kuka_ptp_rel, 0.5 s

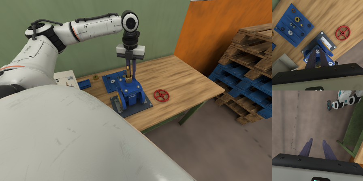R joints -8 125 1 72 125 -92 9, 382 -588 1127, 0 0 -100, 40 92 0, 45. L joints 97 66 -88 104 95 -97 -112, 437 343 986, -1 0 -100, 48 -88 0, 16. Torso joints 364. Base. Head 40 49. Camera 130 50 1330, 50 43 -75, 64 -76 0

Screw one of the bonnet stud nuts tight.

R: PTP_REL {A1 -0.05, A2 0.00, A3 0.02, A4 -0.04, A5 0.01, A6 0.00, A7 -0.02}
L: PTP_REL {A1 -0.55, A2 0.03, A3 0.67, A4 -0.03, A5 -0.17, A6 -0.13, A7 -9.83}
L: GRIP(26.1)
